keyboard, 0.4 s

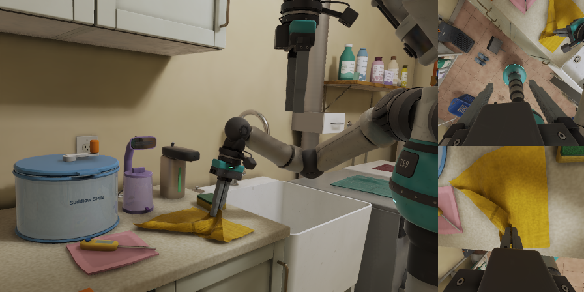R 5 296 868, -21 97 -12, 84 24 49, 2. L 135 2 606, 0 100 0, 5 0 100, 80. Camera 352, 1 13 99, 100 -4 0

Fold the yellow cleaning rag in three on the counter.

R> d20 f1 w5 k1 e10 j2
